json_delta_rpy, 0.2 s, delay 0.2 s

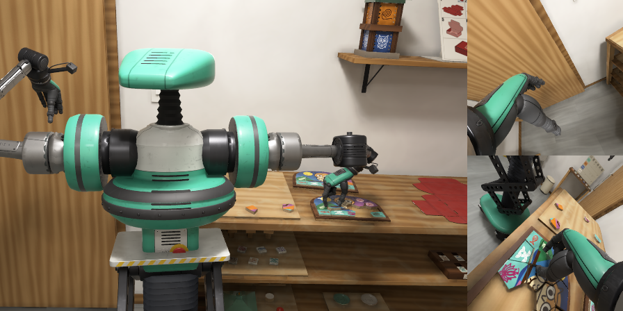R 316 -594 35, -2 4 -100, 1 100 4, 21, tips 15 21 124, 15 69 126, 6 45 63, -10 43 56, -22 42 50. L 447 373 329, 1 0 -100, -100 0 -1, 96, tips 15 12 123, 21 -106 124, 4 -106 125, -13 -107 122, -28 -104 102. Base. Camera -942 15 681, 93 -17 -33, -16 -99 5

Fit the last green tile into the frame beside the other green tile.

{"right": {"rotation": {"roll": 0.4, "pitch": -0.1, "yaw": 0.5}, "grip": 0.23, "thumb": {"thumb_x": 0.0, "thumb_y": -5.0, "thumb_z": 1.0}, "index": {"index_x": -0.1, "index_y": 5.2, "index_z": 1.0}}}
